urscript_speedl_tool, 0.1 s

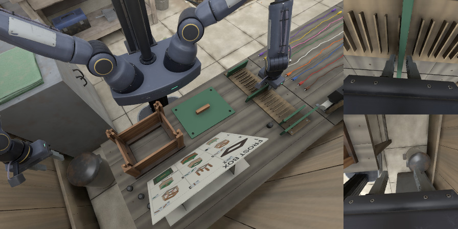R -493 576 123, 0 100 0, -84 0 -54, 56. L 447 739 538, 28 94 18, -54 0 84, 23. Base. Camera 777, -8 88 46, 100 9 0

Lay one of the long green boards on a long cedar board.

speedl(in_tool([0.000, 0.000, 0.000, 0.00, 0.00, 0.00]), a=5) # right
rq_move(124) # right
speedl(in_tool([-0.005, 0.003, 0.001, 0.00, 0.00, 0.00]), a=5) # left
rq_move(254) # left
set_base([0.000, 0.000, 0.00])
